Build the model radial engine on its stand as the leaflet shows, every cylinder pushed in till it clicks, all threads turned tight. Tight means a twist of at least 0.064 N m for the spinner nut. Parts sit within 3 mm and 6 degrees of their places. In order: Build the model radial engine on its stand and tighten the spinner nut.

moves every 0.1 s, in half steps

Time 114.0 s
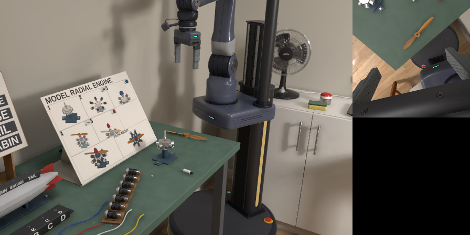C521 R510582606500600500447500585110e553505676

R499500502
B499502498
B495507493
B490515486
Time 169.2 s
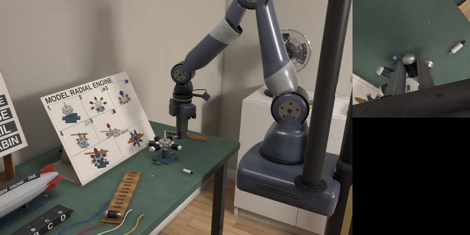C521 R507637562500600499546500411020e557512547

R509546524502518501500
R494532504501506498500
R488514497
hold
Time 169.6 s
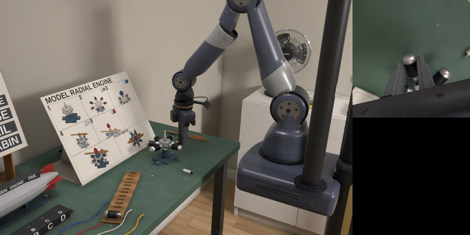C521 R508645567500600500533500406020e551515550

R498500499
hold
hold
R498498499
R494498498
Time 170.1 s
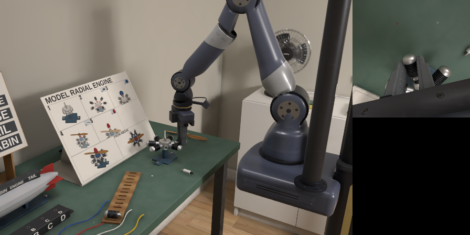C521 R507645567500600500534500406020e551515550

R493498495
R493498495
R491500496
R488500497
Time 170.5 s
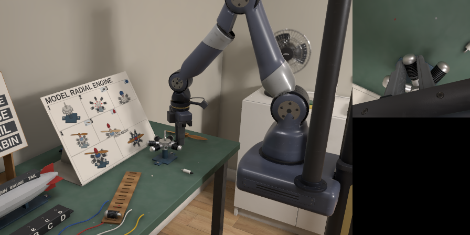C521 R506645566500600500533500406020e550516549

R485498496
R487498494
R485498494
R483498495500498504500
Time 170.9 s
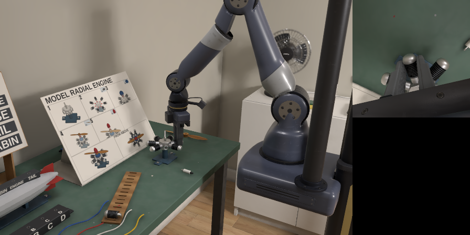C521 R504645565502600500533500406020e549517549

R483498495
R485498496
R490498498
R498498499
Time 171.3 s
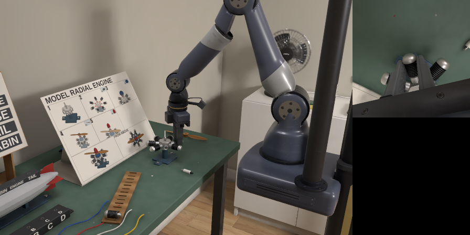C521 R504645565502600500534500406020e549517549

R502498501
R506498502
R506498501
hold
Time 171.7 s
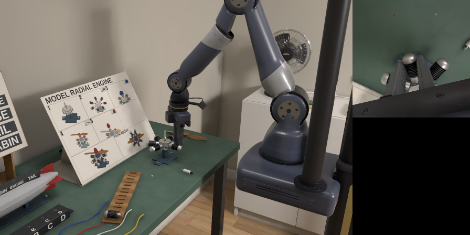C521 R504645565500600500534500406020e549516549

R506498501500500500500
hold
R506498501500500500510
R506498501500500500508
R506498502
hold
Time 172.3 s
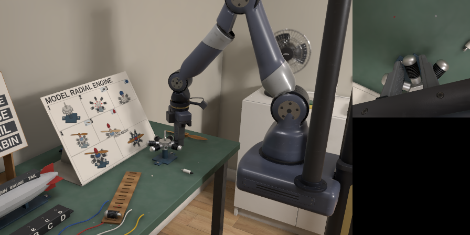C521 R505644566500600500534500406028e550516549

R502498501
R500486500
R501470498500498500503
R499442493500488500500
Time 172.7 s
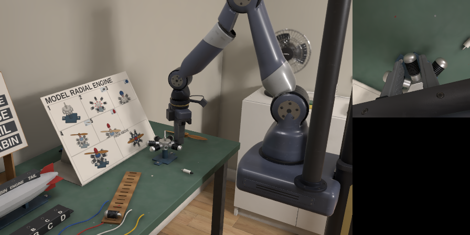C521 R505641565500600500535500406030e552515548

R493422482500474500500
R477422453500456500500
R463436423500444500500
R453458401500434500500
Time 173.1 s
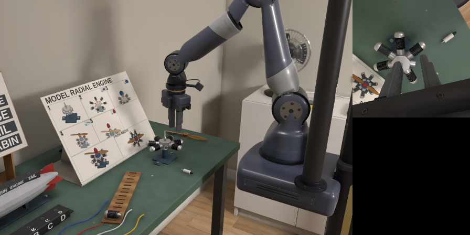C521 R500626555499600500561501421031e561510541

R449478391500426500500
R444492387498418499500
R444498387498416499500
R444502387500414500500
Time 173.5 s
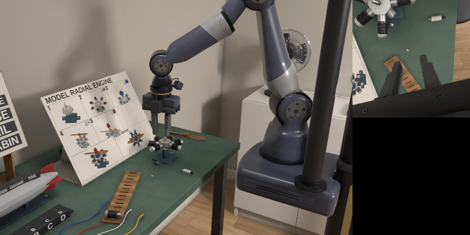C521 R488623531500600500595500469031e555512533

R444502387500412500500
R444502387498410499500
R446500388497410501500
R445500389497410501500
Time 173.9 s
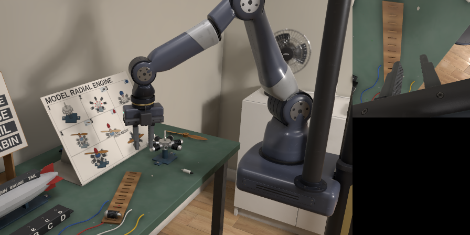C521 R475623507500600501594500535031e545518523

R445502389498412499500
R445510389500418500500
R448522393499422502500
R454548404497428501500
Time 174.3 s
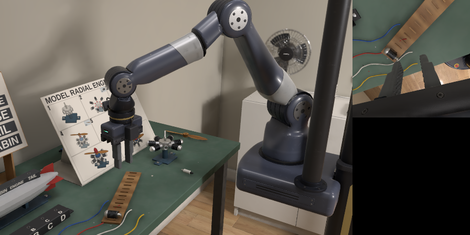C521 R463625482500600501555499584031e534529511

R461572422497434501500
R477584453499446502500
R490582478499460502500
R496560494497478501500
